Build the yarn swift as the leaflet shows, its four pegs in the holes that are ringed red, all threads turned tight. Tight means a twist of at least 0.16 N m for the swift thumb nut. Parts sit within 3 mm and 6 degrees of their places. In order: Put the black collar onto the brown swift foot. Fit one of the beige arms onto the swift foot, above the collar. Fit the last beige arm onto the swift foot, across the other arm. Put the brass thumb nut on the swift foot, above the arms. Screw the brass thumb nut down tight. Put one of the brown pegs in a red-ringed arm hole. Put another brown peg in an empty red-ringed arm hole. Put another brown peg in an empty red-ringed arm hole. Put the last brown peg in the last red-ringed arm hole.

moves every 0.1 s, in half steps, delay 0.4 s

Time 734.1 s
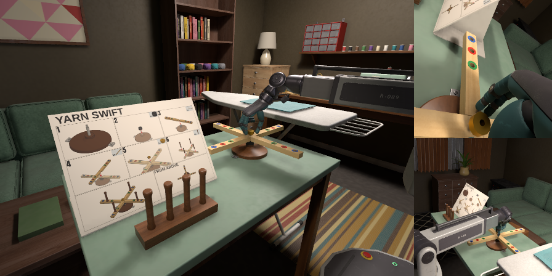C521 R546580472500600501403500474038t515521622i524574623m507574623r492532578l482532570e592529467

R500500503t500503500i500499500m500498500
Rt500506500i500496500m500494500
Rt500509500i500492500m500491500
Rt500506500i500490500m500490500
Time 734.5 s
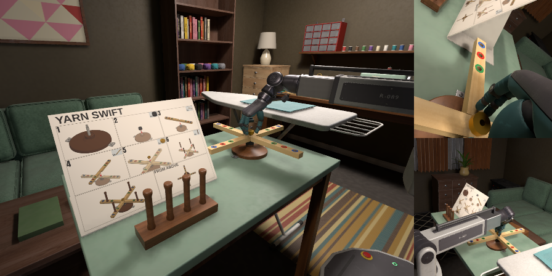C521 R546580472500600500406500466038t515521622i524574623m507574623r492532578l482532570e591529470

Rt500505500i500495500m500494500
Rt500502499i500499500m500498499
Rt501510497i499497499m499495498r500499498l501500499
Rt501516494i499493498m499492496r500499496l501499496
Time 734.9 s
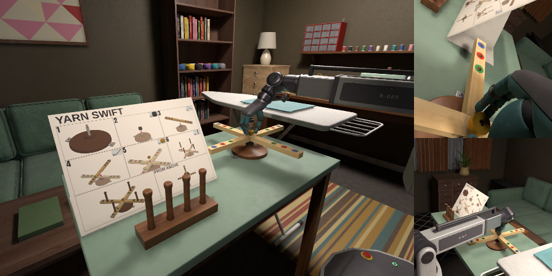C521 R546580472500600500406500466028t515527622i524570623m507569623r492532578l482532570e591529470

R501500501500504500500t502520493i499491498m499489496l502499496
R501500501500524500500t502518493r500499496l502499496
R501500501500550500500t502518493i499491498r500499496l502500496
R500500500500578500500r500499496l501499496
R500500500500600500500t502518494r500499496l501499496
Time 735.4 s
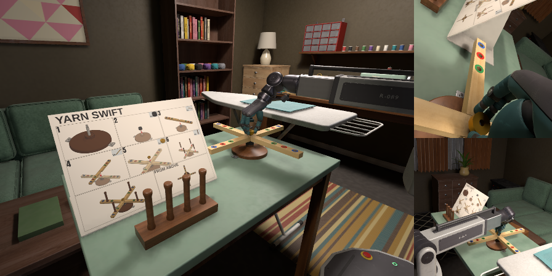C521 R546580472500600500406500466022t515529622i524566623m506567623r492531576l482532568e591529470

R500500500500610500500i498491498r500499496l500499496
R500500500500612500500t503518494r500499496
R500500500501610499500m500489496r500499496
R500500500501612499500i498490498r500499496l501501498
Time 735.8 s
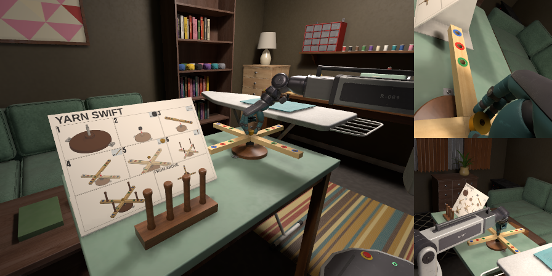C521 R546580472501600499400500499022t515530622i524566623m506566623r492530572l484531563e594530462

R500500500501612499500
R500500503501612499500
R500500503501612499500t503517494r500501497l500501500
R499500501499612499500
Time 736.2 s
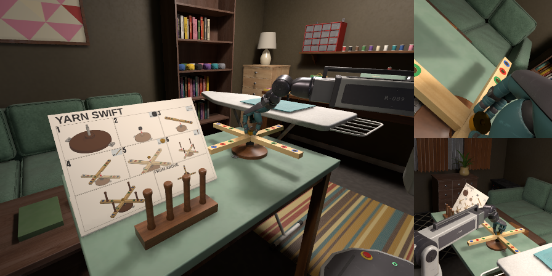C521 R546580471500600499437501578021t514530622i524567623m506567623r492528567l483530559e591529444

R499500501499610499500
R500500503499610499500
R500500503499600496500
R499500501497584497500
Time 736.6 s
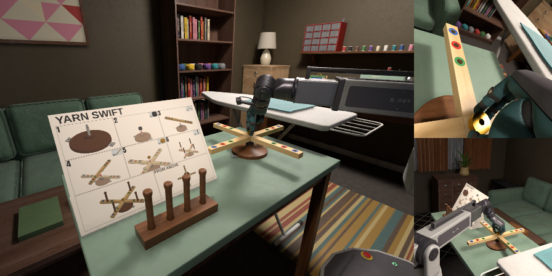C521 R546580472499600500514500599022t515530622i524567623m506566623r492528565l484531557e573529436

R500500500499552499500
hold
hold
Rt501517494m500490496
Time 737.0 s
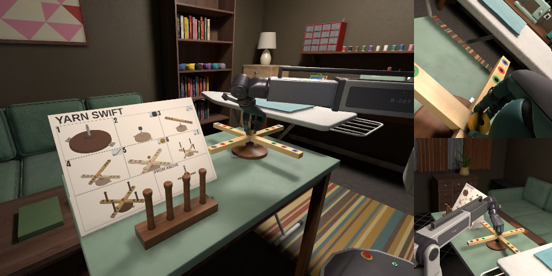C521 R545580472499600501577500563022t516530622i524567623m506566623r492529564l483531557e553529442

Rt500513496i499492498m500492497
Rt500504499i500497500m500497500r500500499
Rt500499500i500501500m500501500r500500499l500500499
Rr499500500l500500499
Rt500499500i499501500r499500500l500500501
R500500503i500501500m500501500r500500501l500500501
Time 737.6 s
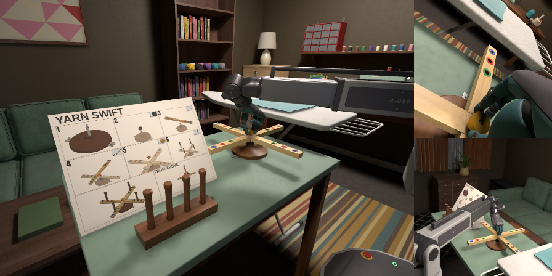C521 R545580472500600501586500551022t516530622i524567623m506566623r492529564l483531557e548529446

Rt500497500i500504500m500503500r501500500
Rt500493500i500507499m500507500r500500503l500500502
Ri500505499m500506499r499501507l500499506
Ri500502499m500503499r499501505l500500510
Rt499498500i500499500l500500505
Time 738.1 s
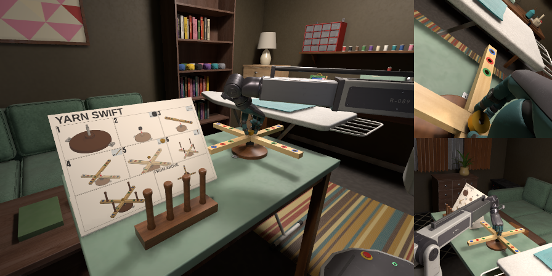C521 R545580472500600501586500551026t516528622i524569624m506568623r492529565l483531556e548529446

Rr500501503l500502508
R501500501499496499500r500501503
R501500501500476500500r500501503
R501500501500450500500r499501503
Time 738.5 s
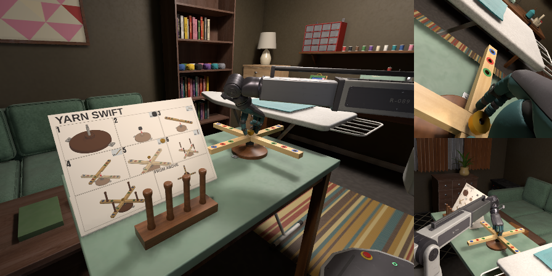C521 R545580472500600501586500551038t516522622i524575623m506575623r492529571l483531562e548529446

R503500500500422500500
R501500501500402500500l500500502
R503498500501394501500r500500501
R503498500500392503500
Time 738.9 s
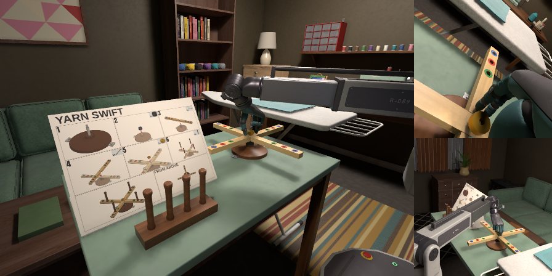C521 R545580472500600500584500554038t515521622i524574623m506574622r492531575l482532568e549529445

R504500502500390503500
R503500503501390501500
R503500503501390501500
R503500503500392503500
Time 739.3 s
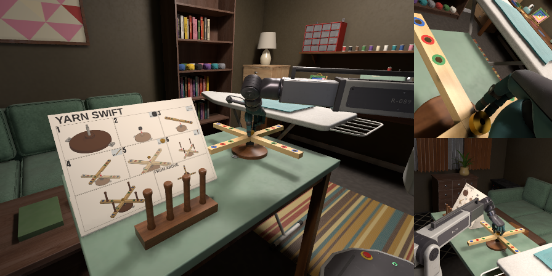C521 R545580471500600500530500595038t515521622i524574623m506574622r491532578l481532570e565529437

R503500503500392503500
R501498504500390503500
R501498504500390503500
R502498506497392503500
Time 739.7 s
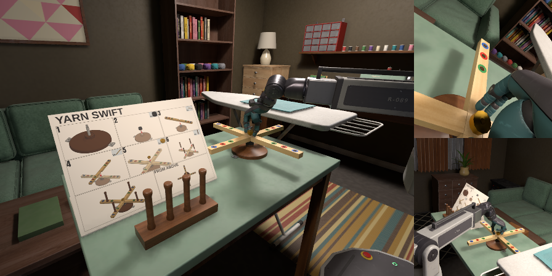C521 R546580471501600500452501588038t515521622i524574623m506574622r491531579l481532571e585530439

R500498506497400503500
R500498506497416503500
R500500503499450501500
R500500503497482500500
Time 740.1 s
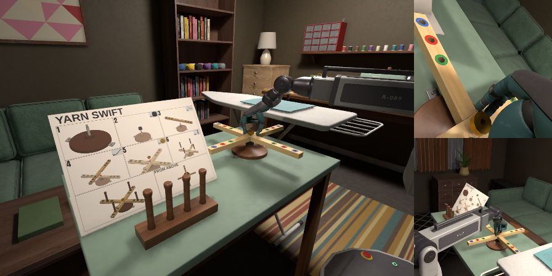C521 R546580471501600501404501527038t515521622i524574623m506574622r491532579l481532571e595530454

hold
hold
Rt500502500i500496500m500499501
Rt500506500i500493500m500496501
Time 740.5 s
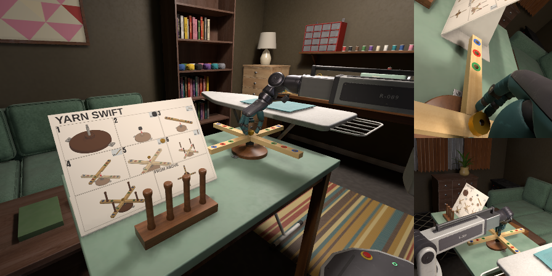C521 R546580472500600501404500470038t515521622i524574623m506574622r491532579l481532571e592530468

Rt500509500i500493500m500492500
Rt500510500i500493500m500490500
Rt500505500i500494500m500494500
Rt500502499i500497500m500499500
